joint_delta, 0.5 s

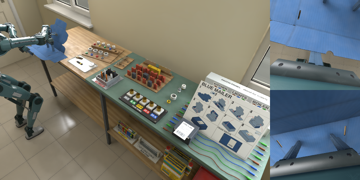R joints 79 8 -90 65 84 -87 58, 510 -10 835, -8 0 -100, -1 -100 0, 99. L joints 65 24 -98 130 35 -99 103, 334 47 825, 45 1 -89, -2 -100 -2, 0. Torso joints 362. Base. Camera -190 -1788 1810, 56 49 -67, 67 -75 1

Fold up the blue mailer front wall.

R489497493491498506495501 L521574563518479595476500 B500500500
